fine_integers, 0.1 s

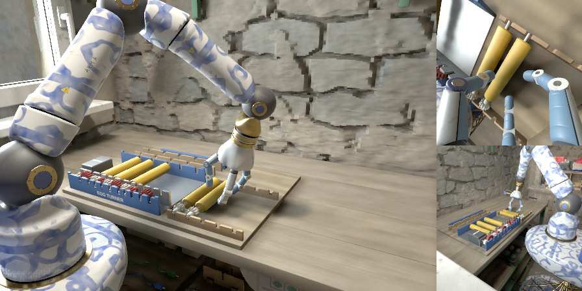R 443 -149 52, 0 39 -92, 1 -92 -39, 57, tips 0 -37 147, 31 18 147, -31 18 146. Base. Camera -223 -541 433, 81 49 -32, 51 -86 -3
44336,-14901,5206,-27396,-188,-97,5654,0,-3674,14661,3139,1826,14677,-3104,1773,14625,0,0,0

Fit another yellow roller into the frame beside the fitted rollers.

44444,-14273,3777,-27405,-192,-95,5719,0,-3666,14657,3174,1868,14641,-3091,1758,14612,-8,-12,0
